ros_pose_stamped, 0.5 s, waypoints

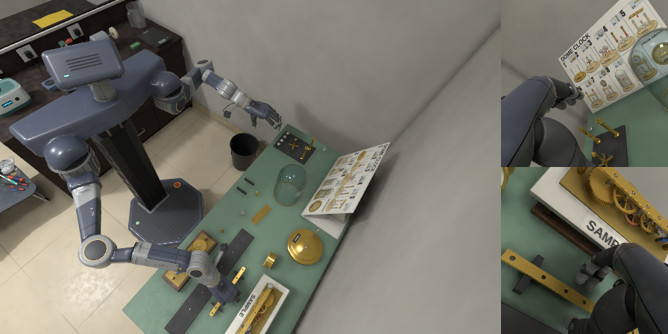R 702 -179 23, 0 0 -100, 100 0 0, 40, tips 15 19 124, 24 73 125, 6 74 125, -10 40 66, -22 39 59. L 439 419 257, 35 20 -91, -89 -21 -39, 96, tips 15 12 123, 21 -106 124, 4 -106 125, -13 -107 122, -28 -104 102. Base. Camera 780 -259 1108, -27 46 -85, 80 59 7
right_pose: {position: {x: 0.7021, y: -0.1786, z: 0.0230}, orientation: {x: 0.708, y: 0.706, z: 0.001, w: 0.000}}
right_gripper: {position: 0.0397}
right_thumb: {thumb_x: 0.0150, thumb_y: 0.0188, thumb_z: 0.1244}
right_index: {index_x: 0.0239, index_y: 0.0734, index_z: 0.1255}
right_middle: {middle_x: 0.0058, middle_y: 0.0736, middle_z: 0.1252}
right_ring: {ring_x: -0.0098, ring_y: 0.0400, ring_z: 0.0663}
right_little: {little_x: -0.0216, little_y: 0.0390, little_z: 0.0594}
left_pose: {position: {x: 0.4387, y: 0.4186, z: 0.2572}, orientation: {x: -0.775, y: 0.597, z: -0.080, w: 0.192}}
left_gripper: {position: 0.0960}
left_thumb: {thumb_x: 0.0150, thumb_y: 0.0120, thumb_z: 0.1231}
left_index: {index_x: 0.0211, index_y: -0.1057, index_z: 0.1242}
left_middle: {middle_x: 0.0040, middle_y: -0.1062, middle_z: 0.1253}
left_ring: {ring_x: -0.0125, ring_y: -0.1069, ring_z: 0.1215}
left_little: {little_x: -0.0281, little_y: -0.1044, little_z: 0.1022}
base: {forward: 0.0000, left: 0.0000, turn_left: 0.000}

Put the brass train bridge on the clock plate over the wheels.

right_pose: {position: {x: 0.7020, y: -0.1786, z: 0.0232}, orientation: {x: 0.708, y: 0.706, z: 0.001, w: 0.000}}
right_gripper: {position: 0.0235}
right_thumb: {thumb_x: 0.0150, thumb_y: 0.0260, thumb_z: 0.1244}
right_index: {index_x: 0.0239, index_y: 0.0633, index_z: 0.1255}
right_middle: {middle_x: 0.0063, middle_y: 0.0635, middle_z: 0.1252}
right_ring: {ring_x: -0.0098, ring_y: 0.0407, ring_z: 0.0665}
right_little: {little_x: -0.0210, little_y: 0.0388, little_z: 0.0590}
left_pose: {position: {x: 0.4385, y: 0.4185, z: 0.2574}, orientation: {x: -0.775, y: 0.596, z: -0.080, w: 0.192}}
base: {forward: -0.0001, left: 0.0001, turn_left: 0.000}
